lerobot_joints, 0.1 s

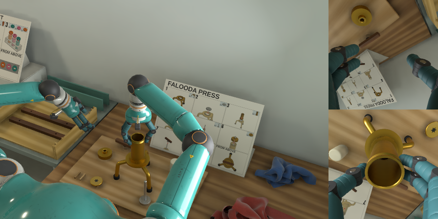R joints 113 28 -68 72 99 -100 -49, 492 39 207, 0 0 -100, -49 87 0, 42, tips 0 -29 145, 12 30 146, -12 30 147. L joints 93 95 -68 122 -93 58 99, 510 275 204, 54 -20 -81, 64 73 25, 70, tips 0 44 145, 12 -43 147, -12 -43 147. Torso joints 461. Base. Camera -485 -483 1160, 74 32 -59, 43 -90 4
{"right_j1.pos": 113.2, "right_j2.pos": 28.0, "right_j3.pos": -68.0, "right_j4.pos": 72.4, "right_j5.pos": 98.9, "right_j6.pos": -100.0, "right_j7.pos": -49.0, "right_grip.pos": 33, "right_thumb_x.pos": 0.0, "right_thumb_y.pos": -29.0, "right_thumb_z.pos": 145.0, "right_index_x.pos": 11.5, "right_index_y.pos": 29.9, "right_index_z.pos": 146.5, "right_middle_x.pos": -11.5, "right_middle_y.pos": 29.7, "right_middle_z.pos": 146.6, "left_j1.pos": 92.7, "left_j2.pos": 95.1, "left_j3.pos": -67.7, "left_j4.pos": 121.6, "left_j5.pos": -93.3, "left_j6.pos": 58.3, "left_j7.pos": 99.0, "left_grip.pos": 55, "left_thumb_x.pos": 0.0, "left_thumb_y.pos": 44.0, "left_thumb_z.pos": 145.3, "left_index_x.pos": 11.5, "left_index_y.pos": -42.6, "left_index_z.pos": 146.7, "left_middle_x.pos": -11.5, "left_middle_y.pos": -42.6, "left_middle_z.pos": 146.7, "t1.pos": 460.6, "forward.pos": 0.0, "left.pos": 0.0, "turn_left.pos": 0.0}

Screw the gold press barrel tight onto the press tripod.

{"right_j1.pos": 114.6, "right_j2.pos": 28.3, "right_j3.pos": -70.0, "right_j4.pos": 72.0, "right_j5.pos": 100.8, "right_j6.pos": -98.7, "right_j7.pos": -22.2, "right_grip.pos": 21, "right_thumb_x.pos": 0.0, "right_thumb_y.pos": -4.9, "right_thumb_z.pos": 137.0, "right_index_x.pos": 11.5, "right_index_y.pos": 8.9, "right_index_z.pos": 140.5, "right_middle_x.pos": -11.5, "right_middle_y.pos": 7.3, "right_middle_z.pos": 140.5, "left_j1.pos": 93.0, "left_j2.pos": 95.3, "left_j3.pos": -67.5, "left_j4.pos": 121.6, "left_j5.pos": -93.1, "left_j6.pos": 58.5, "left_j7.pos": 98.9, "left_grip.pos": 55, "left_thumb_x.pos": 0.0, "left_thumb_y.pos": 44.3, "left_thumb_z.pos": 145.3, "left_index_x.pos": 11.5, "left_index_y.pos": -42.7, "left_index_z.pos": 146.0, "left_middle_x.pos": -11.5, "left_middle_y.pos": -42.7, "left_middle_z.pos": 146.0, "t1.pos": 459.5, "forward.pos": 0.0, "left.pos": 0.2, "turn_left.pos": 0.0}
